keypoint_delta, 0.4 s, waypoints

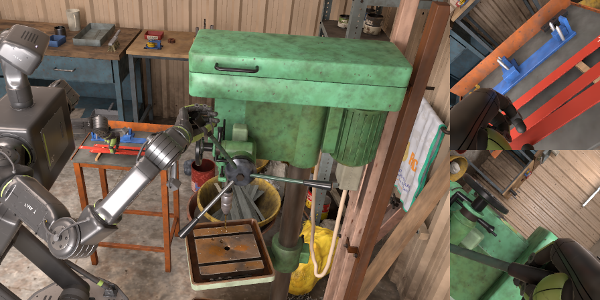R -4 535 958, 84 2 54, -54 14 83, 0, tips 16 56 119, 24 58 125, 5 39 120, -12 44 119, -27 50 109. L -468 1093 1659, -1 100 -1, -10 -1 -100, 7, tips 18 -31 107, 18 -61 108, 7 -45 63, -10 -42 56, -22 -42 51. Base. Camera 1864, 2 54 84, 100 -4 0

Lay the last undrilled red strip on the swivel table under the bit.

R501502493499501501499501501t505517490i497482493m500498499r500498499l499500500 L500499499501500508500500493t500495497i501507496m500500500r500500500l501501500 B500500500
